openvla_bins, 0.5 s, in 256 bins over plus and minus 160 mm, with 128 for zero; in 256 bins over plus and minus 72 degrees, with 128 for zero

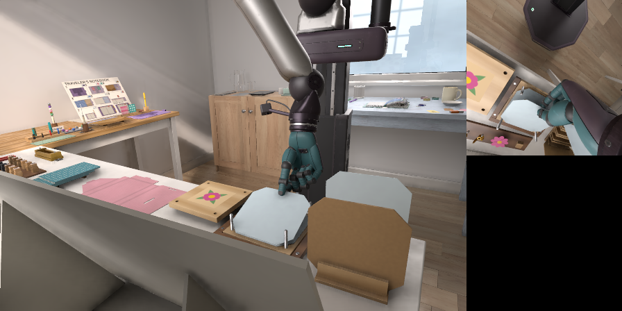R 108 78 612, -44 76 -47, 45 64 62, 0, tips 16 40 124, 17 52 125, 6 45 64, -10 42 58, -22 41 52. Base. Camera 331, -6 -95 -31

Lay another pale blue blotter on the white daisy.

130 136 133 128 128 128 0 128 128 128 127 127 127 128 128 128 128 128 128 128 128 128 128 128 128
